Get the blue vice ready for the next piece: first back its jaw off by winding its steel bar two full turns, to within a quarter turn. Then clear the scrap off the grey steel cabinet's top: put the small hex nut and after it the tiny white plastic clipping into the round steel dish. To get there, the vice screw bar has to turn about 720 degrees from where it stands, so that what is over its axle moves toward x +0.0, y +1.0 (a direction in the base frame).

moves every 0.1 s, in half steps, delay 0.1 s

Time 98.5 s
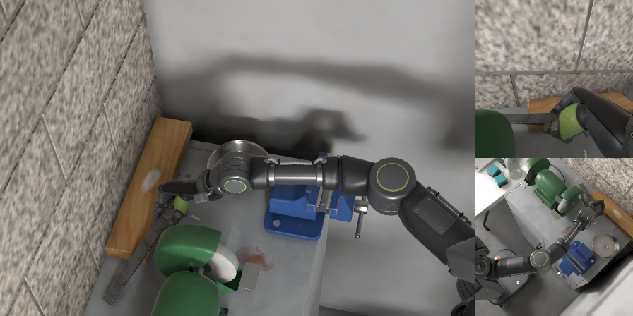C554 R451857467461579453427504568010t517532614i519567613m506551561r488547555l474545551e566819460

hold
hold
R501498498500502500500
R501500498
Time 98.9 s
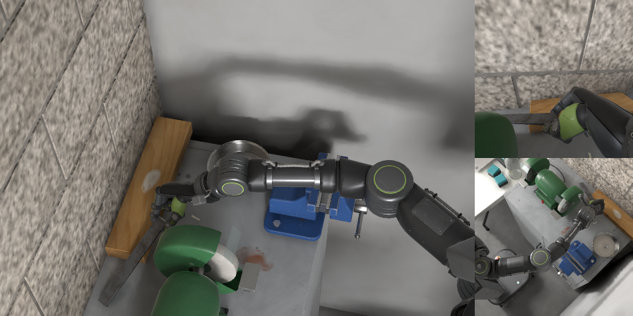C554 R451857467460579453427503568010t517532614i519567613m506551561r488547555l474545551e566819460

R504506501498500503500
R508514506494500505500
R512522508493500507500
R512522511493500507500
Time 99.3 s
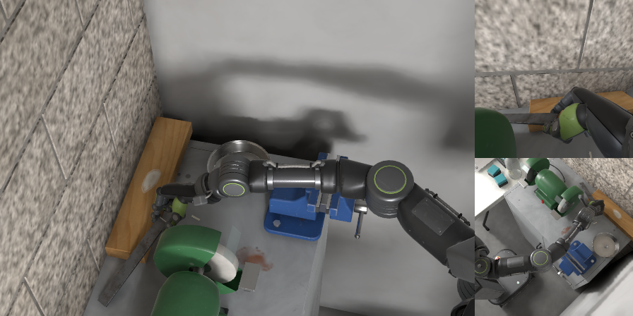C554 R451860467459577452427504568010t517532614i519567613m506551561r488547555l474545551e567820461

R512522508494500505500
R510520507494500505500
R508518506495502504500
R507516505
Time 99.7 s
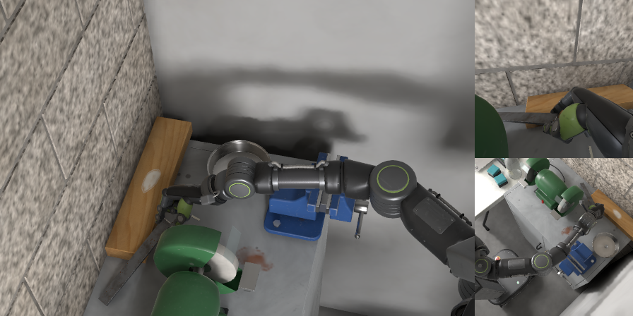C554 R453864469456573448427504568010t517532614i519567613m506551561r488547555l474545551e569823463

R507516505496502502500
R506516509
R507512515499504502500
R510508521500506500500
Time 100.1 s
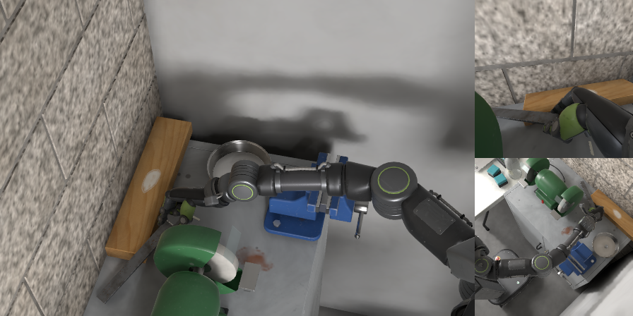C554 R453867471454572447427504569010t517532614i519567613m506551561r488547555l474545551e570825463

R511504522500508500500
R511502527500510500500
R511500527503510499500
R511498530502510497500
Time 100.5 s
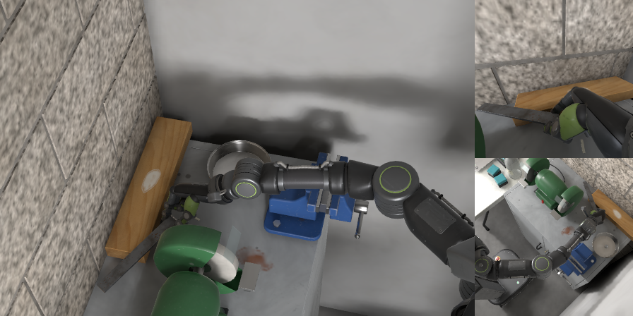C554 R455869476452572450431504572010t516532613i519567613m506551561r488547555l474545551e571825464

R513498531502510497500
R512496532502510497500
R511498530504510498500
R509496526503510499500
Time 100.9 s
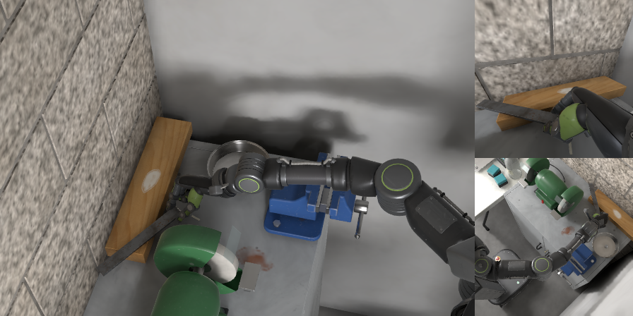C554 R457869482450574454436504577010t517532614i519567613m506551561r488547555l474545551e572823465

R507496515
R505496506
hold
hold
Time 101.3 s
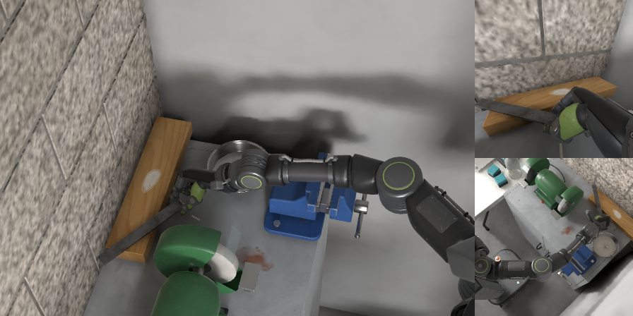C554 R458869485448574457439504579010t517532613i519567613m506551561r488547555l474545551e573823465

hold
hold
R501496498
hold
hold
R503498499
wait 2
R504496505503502495500e498504496
R508496513507504490500
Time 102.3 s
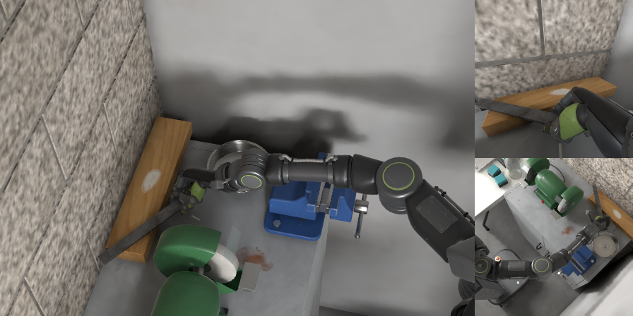C554 R458869486449574457439504579010t517532613i519567613m506551561r488547555l474545551e573823465

R510494521511508488500
R511494527512508486500
R511494527513508485500
R512498528513508485500
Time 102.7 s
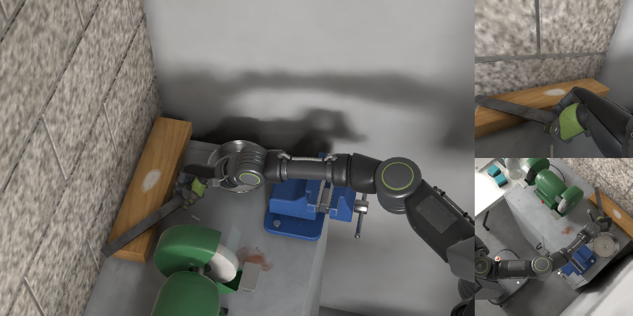C554 R460869490453581463442504582010t516532613i519567613m506551561r488547555l474545551e571822464

R512496528512508486500
R512498528511506488500
R512496525510504490500
R510496521510504490500
